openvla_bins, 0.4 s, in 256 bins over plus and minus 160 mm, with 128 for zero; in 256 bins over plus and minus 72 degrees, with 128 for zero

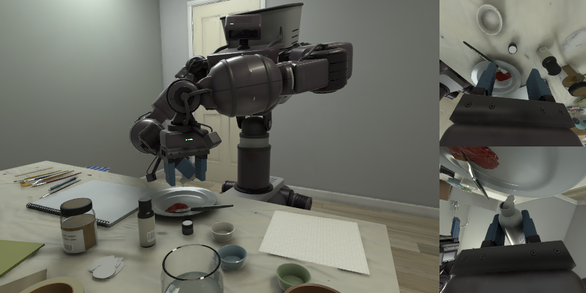R -82 77 772, 73 63 -26, 16 22 96, 33. L -75 66 579, 0 98 20, -89 9 -45, 58. Camera 318, -1 -98 -20

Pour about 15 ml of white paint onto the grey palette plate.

128 128 128 128 128 128 67 128 104 123 128 128 128 159
